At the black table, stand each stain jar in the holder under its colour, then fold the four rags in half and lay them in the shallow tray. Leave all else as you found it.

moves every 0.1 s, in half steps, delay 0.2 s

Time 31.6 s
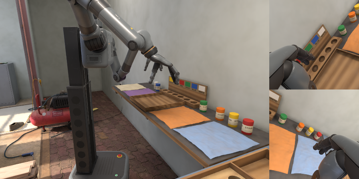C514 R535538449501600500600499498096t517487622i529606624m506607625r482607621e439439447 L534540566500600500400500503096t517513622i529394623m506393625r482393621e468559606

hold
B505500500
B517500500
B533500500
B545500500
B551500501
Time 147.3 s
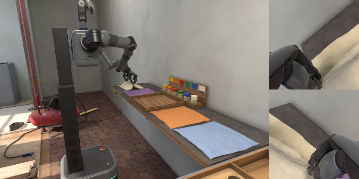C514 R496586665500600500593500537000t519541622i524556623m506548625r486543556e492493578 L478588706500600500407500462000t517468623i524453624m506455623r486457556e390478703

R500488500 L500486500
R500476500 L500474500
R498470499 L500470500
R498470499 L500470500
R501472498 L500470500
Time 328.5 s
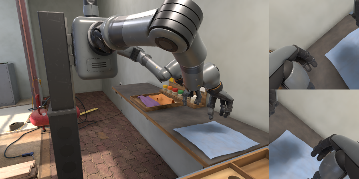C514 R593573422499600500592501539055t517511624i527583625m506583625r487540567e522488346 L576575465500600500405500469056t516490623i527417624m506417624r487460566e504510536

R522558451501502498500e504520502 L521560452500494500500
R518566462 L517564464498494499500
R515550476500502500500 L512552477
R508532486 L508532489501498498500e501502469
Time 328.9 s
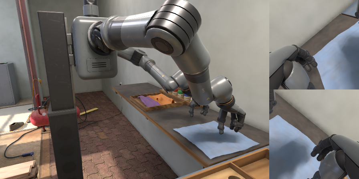C514 R598584410500600500593500538055t517511624i527583625m506583625r487540567e521489346 L581586453499600501406500465056t516490623i527417624m506417624r487460566e507515519

R503514495 L503516495e504492484
hold
hold
hold
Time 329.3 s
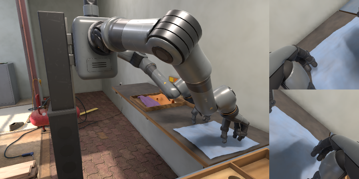C514 R600591407499600500593501537055t517511624i527583625m506583625r487540567e521494346 L583592451500600501407500463056t516490623i527417624m506417624r487460566e507517511

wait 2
R500504500 L500502500
R503508499 L503506499
R504512500499500497500 L503512499497498501500
R504516500 L503516499
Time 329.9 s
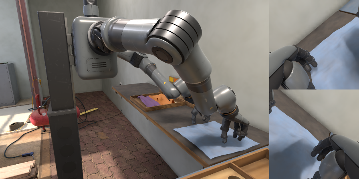C514 R600591407499600500593501537055t517511624i527583625m506583625r487540567e522495346 L583592451500600501407501463056t516490623i527417624m506417624r487460566e507517511

R503518499 L503516499
R503518499 L503516499
R502518501 L500518500
R500516500501500498500 L499516502
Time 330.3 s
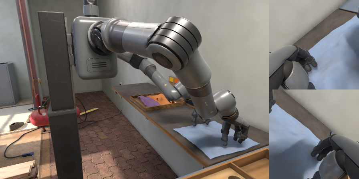C514 R601594407501600500593500537055t517511624i527583625m506583625r487540567e522498347 L583595450500600500407500463056t516490623i527417624m506417624r487460566e506519509

R500512500 L500512500
R499508502 L500506500
hold
hold
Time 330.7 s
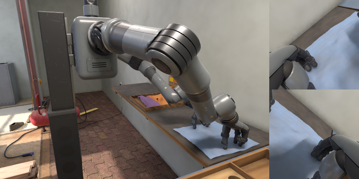C514 R601598407501600500593499537055t517511624i527583625m506583625r487540567e522501348 L584599450500600500407500463056t516490623i527417624m506417624r487460566e505520508

R500502500t500506500i499494500m500494500 L500502500t500493500i499506500m500505500
R500502500499500502500t500511500i499489500m500489500 L500504500t500488500i499511500m500511500
Rt500512500i499488500m500488500 Lt500488500i499512500m500512500
Ri500495500m500495500 Lt500497500i500501500m500502500
